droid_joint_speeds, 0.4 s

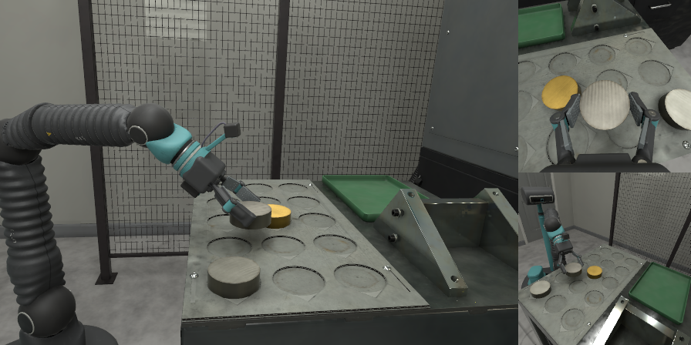R joints 77 -11 96 20 46 154, 234 -488 957, 41 -66 -62, -85 -53 0, 75. Torso joints 155. Camera -258 -866 1196, 78 57 -26, 60 -80 4

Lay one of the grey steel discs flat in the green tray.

[0.00, 0.00, -0.02, 0.00, 0.02, 0.00, 0.32, 0.000]
